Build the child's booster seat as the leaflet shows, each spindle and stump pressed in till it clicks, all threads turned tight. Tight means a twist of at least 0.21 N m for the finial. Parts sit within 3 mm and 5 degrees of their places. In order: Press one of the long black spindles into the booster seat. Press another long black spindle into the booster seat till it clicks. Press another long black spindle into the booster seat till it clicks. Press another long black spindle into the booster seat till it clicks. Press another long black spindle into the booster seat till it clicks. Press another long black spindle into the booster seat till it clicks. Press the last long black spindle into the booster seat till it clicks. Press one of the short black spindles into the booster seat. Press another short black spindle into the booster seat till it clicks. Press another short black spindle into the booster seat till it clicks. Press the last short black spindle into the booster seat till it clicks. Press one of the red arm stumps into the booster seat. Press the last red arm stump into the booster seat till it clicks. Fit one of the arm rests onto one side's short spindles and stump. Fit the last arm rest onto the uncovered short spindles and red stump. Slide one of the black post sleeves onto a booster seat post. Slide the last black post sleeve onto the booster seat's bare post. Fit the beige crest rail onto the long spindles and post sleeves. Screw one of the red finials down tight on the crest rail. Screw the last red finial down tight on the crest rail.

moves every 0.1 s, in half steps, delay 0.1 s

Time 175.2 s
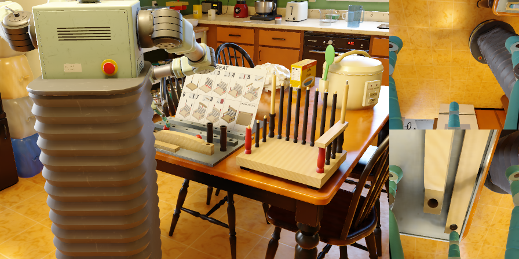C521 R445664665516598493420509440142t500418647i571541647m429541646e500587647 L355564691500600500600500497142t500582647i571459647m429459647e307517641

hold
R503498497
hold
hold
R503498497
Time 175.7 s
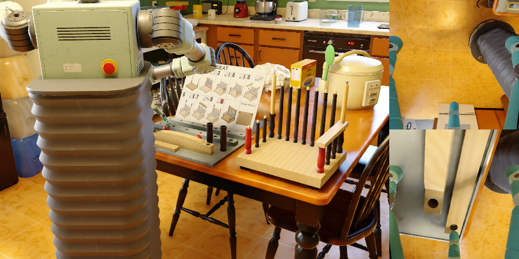C521 R445664665516598493420509440142t500418647i571541647m429541646e500587647 L355564691500600500600500497142t500582647i571459647m429459647e307517641

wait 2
R502508499
R502518499
R502526499
R502526499
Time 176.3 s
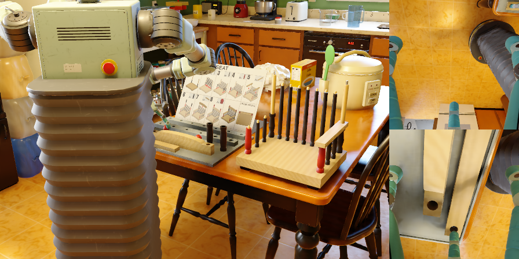C521 R445667665516598493420509440142t500418647i571541647m429541646e499588647 L355564691500600500600500497142t500582647i571459647m429459647e307517641

R502522499
R500518497
R500512497
R500508497500498497500
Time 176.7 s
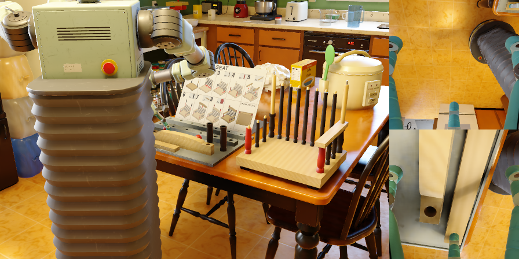C521 R445670665516598493420509440142t500418647i571541647m429541646e499590646 L355564691500600500600500497142t500582647i571459647m429459647e307517641

R500500500498498494500
R498492501493500488500
R495482504486500480500
R491476505481500471500
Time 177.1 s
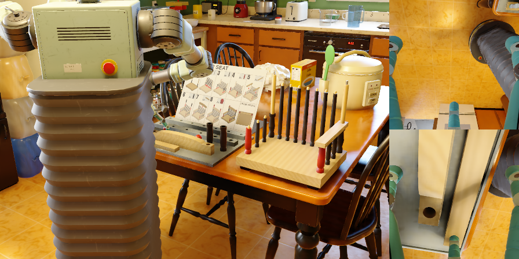C521 R445671665520598491421511440142t500418647i571541647m429541646e497590647 L355564691500600500600500497142t500582647i571459647m429459647e307517641

R487472506476500465500
R485472507473500462500m500499501
R485474510473500462500
R486476509476500465500
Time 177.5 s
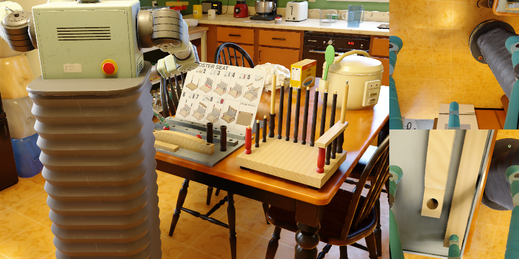C521 R443666666537590479423517438142t500418647i571541647m428541646e483585653 L355564691500600500600500497142t500582647i571459647m429459647e307517641

R490482506481500471500
R494488502488500479500
R498490501493500488500m501500500
R502486499
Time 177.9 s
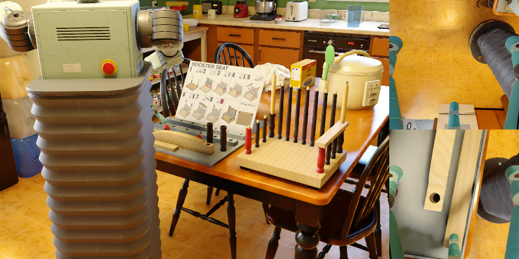C521 R441663667550581470426522436142t500418647i571541647m429541647e467581655 L355564691500600500600500497142t500582647i571459647m429459647e307517641

R503476497
R502462496
R502450496
R502442496
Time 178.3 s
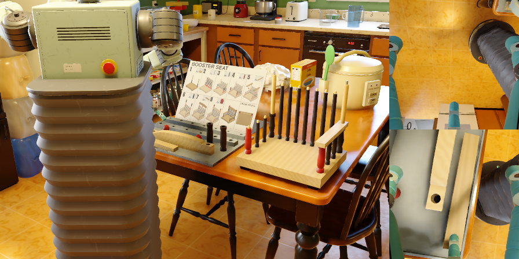C521 R441658667551580469427522436142t500418647i571541647m427542646e467578657 L355564691500600500600500497142t500582647i571459647m429459647e307517641

R503436497m503498501
R502436499m504498501
R503440497
R503448497
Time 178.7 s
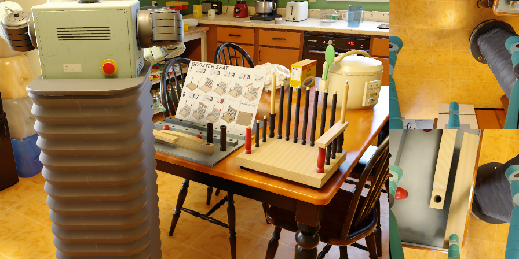C521 R441649667551580469427522436142t500418647i571541647m428541646e469573658 L355564691500600500600500497142t500582647i571459647m429459647e307517641

R503458497m503499501
R500470497
R500482497m504499501
hold
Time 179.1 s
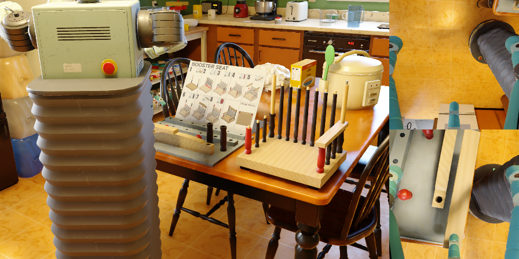C521 R441643667551580469427522436142t500418647i571541647m429541646e471567660 L355564691500600500600500497142t500582647i571459647m429459647e307517641

hold
hold
R515498508
R528498521m502499501
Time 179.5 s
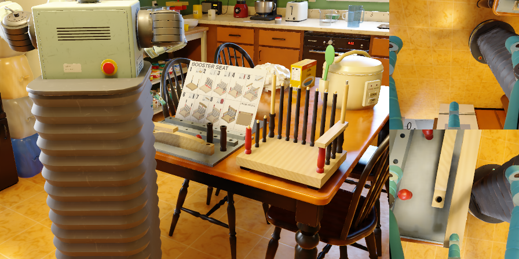C521 R441643667551580469427522436142t500418647i571541647m430541646e471567660 L355564691500600500600500497142t500582647i571459647m429459647e307517641

R541498533
R549496540
R553496544
R555496543m503498502
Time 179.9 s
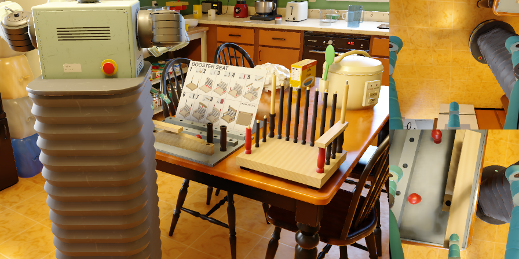C521 R447643673551580469427522436142t500418647i571541647m429541646e473566660 L355564691500600500600500497142t500582647i571459647m429459647e307517641

R553498544
R555498543
R553498544500502500500
R553496544
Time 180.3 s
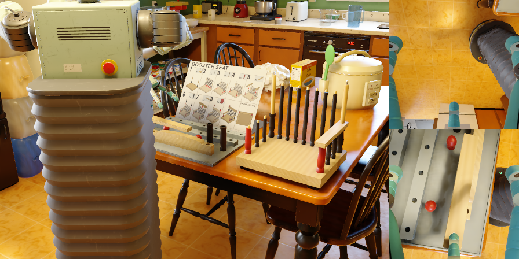C521 R456643681551580469426522436142t500418647i571541647m429541647e477565660 L355564691500600500600500497142t500582647i571459647m429459647e307517641

R553496544
R555496543502500499500
R555496540
R558496538m503499500
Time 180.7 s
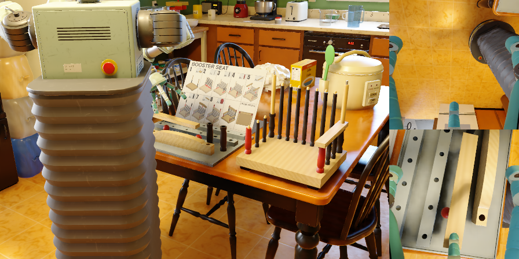C521 R465643688551580468426522437142t500418647i571541647m429541647e478564660 L355564691500600500600500497142t500582647i571459647m429459647e307517641

R561498529
R562498521
R546498508
R525496502
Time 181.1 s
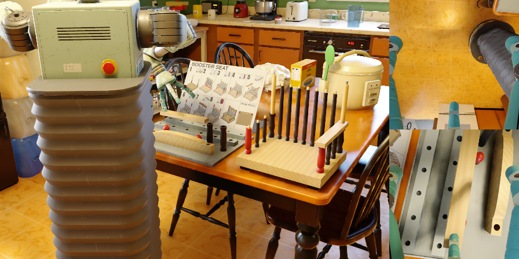C521 R474643694551580468426522437142t500418647i571541647m429541646e480564660 L355564691500600500600500497142t500582647i571459647m429459647e307517641

hold
hold
hold
Rm503499501
hold
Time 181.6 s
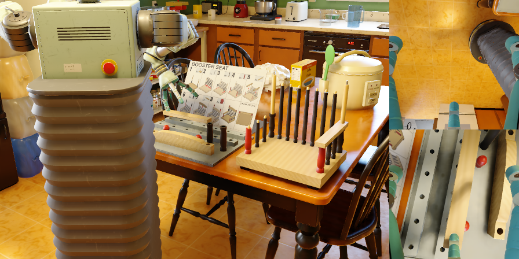C521 R476643694551580469426522437142t500418647i571541647m429541646e482564660 L355564691500600500600500497142t500582647i571459647m429459647e307517641

hold
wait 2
R522498489
R544498484m503499502
R562496477
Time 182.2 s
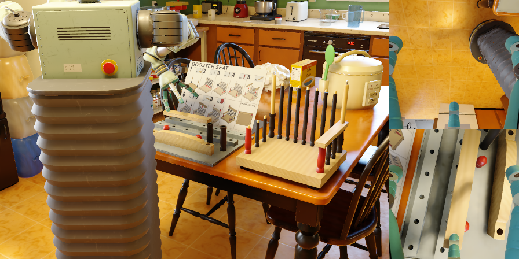C521 R477643694551580469426522437142t500418647i571541647m429541646e482563660 L355564691500600500600500497142t500582647i571459647m429459647e307517641

R563496473
R552502475
R539508481
R521516488
